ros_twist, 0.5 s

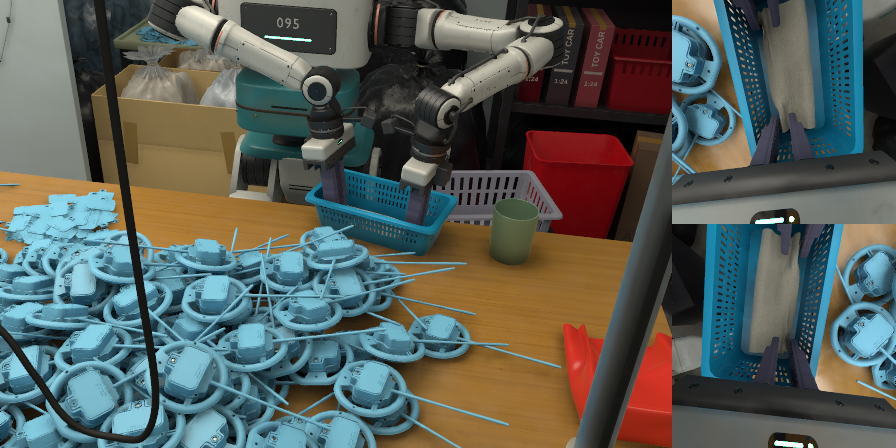R 392 156 34, 4 16 -99, 96 -29 -1, 18. L 432 307 33, -3 -8 -100, -96 29 0, 18. Camera 1611 334 749, -85 -13 -52, -17 99 3

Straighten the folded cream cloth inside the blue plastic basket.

right_twist: {linear: {x: -0.005, y: 0.002, z: 0.043}, angular: {x: 0.00, y: 0.06, z: 0.01}}
right_gripper: {position: 0.018}
left_twist: {linear: {x: -0.004, y: 0.002, z: 0.046}, angular: {x: 0.03, y: 0.05, z: 0.00}}
left_gripper: {position: 0.018}
